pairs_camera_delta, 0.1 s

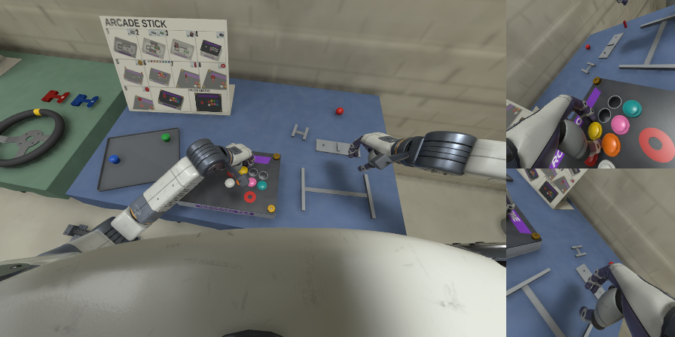R 320 -23 563, 0 47 88, -20 -86 46, 32, tips 15 23 124, 24 70 125, 6 71 125, -10 40 66, -21 39 59. L -36 2 648, 0 47 88, -62 69 -37, 34, tips 15 -22 124, 24 -70 126, 7 -71 125, -10 -43 56, -22 -42 51. Base. Head -3 62. Camera 648, 0 -47 -88

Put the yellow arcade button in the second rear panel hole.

R: position x=+0 y=+0 z=+0 grip=-1 thumb thumb_x=+0 thumb_y=+0 thumb_z=+0 index index_x=+0 index_y=+0 index_z=+0 middle middle_x=+0 middle_y=+0 middle_z=-1 ring ring_x=+0 ring_y=+0 ring_z=+0 little little_x=+0 little_y=+0 little_z=+0 | L: position x=+0 y=+0 z=+0 grip=+5 thumb thumb_x=+1 thumb_y=+4 thumb_z=+0 index index_x=+0 index_y=-2 index_z=+0 middle middle_x=+0 middle_y=-2 middle_z=+0 ring ring_x=+0 ring_y=+1 ring_z=+0 little little_x=+1 little_y=+1 little_z=+1 | base forward=+0 left=+0 turn_left=+0.0
